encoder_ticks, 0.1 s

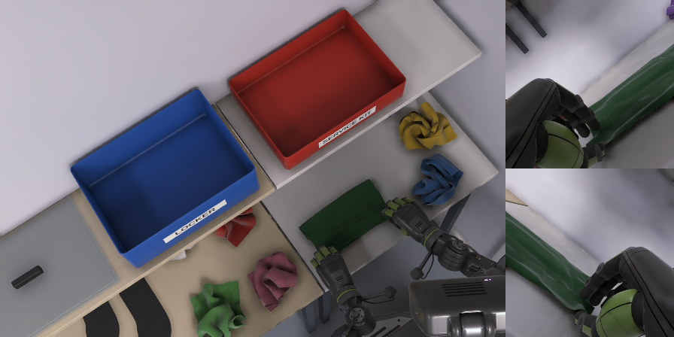R joints -26 25 -17 123 -33 -24 49, 387 -176 22, 59 8 -80, 79 12 59, 14, tips 15 33 124, 21 61 125, 4 62 125, -12 61 122, -27 61 109. L joints 10 28 -70 117 -50 -66 78, 387 27 24, 58 -9 -81, -80 13 -58, 14, tips 15 -33 124, 21 -62 126, 4 -62 125, -13 -61 122, -28 -61 109. Torso joints 427. Base. Camera -11 321 1932, 36 -13 -92, -55 -83 -10
1747,2330,1857,3450,1667,1770,2607,14,15,33,124,21,61,125,4,62,125,-12,61,122,-27,61,109,2163,2363,1255,3376,1474,1295,2932,14,15,-33,124,21,-62,126,4,-62,125,-13,-61,122,-28,-61,109,427,0,0,2048

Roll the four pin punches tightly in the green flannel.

1747,2330,1857,3450,1666,1770,2607,15,15,31,124,20,62,125,4,62,125,-12,62,122,-28,64,109,2163,2363,1255,3376,1474,1295,2932,15,15,-31,124,21,-62,125,4,-63,126,-13,-62,122,-28,-64,110,427,0,0,2048
